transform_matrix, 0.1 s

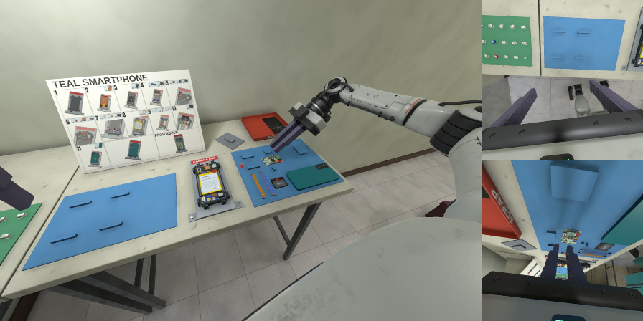R 497 -373 52, 14 69 -70, -98 20 0, 18. L 418 249 208, 0 0 -100, 0 -100 0, 128. Head -28 42. Camera 144 -40 408, 65 -35 -67, -48 -88 0
right matrix: -0.137 -0.980 0.143 0.497 -0.691 0.198 0.695 -0.373 -0.709 -0.003 -0.705 0.052; gripper: 0.018
left matrix: 1.000 0.002 0.001 0.418 0.002 -1.000 -0.001 0.249 0.001 0.001 -1.000 0.208; gripper: 0.128
head: -0.497 0.733

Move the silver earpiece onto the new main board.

right matrix: -0.139 -0.980 0.141 0.496 -0.695 0.198 0.691 -0.375 -0.705 -0.002 -0.709 0.037
left matrix: 1.000 0.001 0.001 0.418 0.001 -1.000 0.000 0.249 0.001 0.000 -1.000 0.208
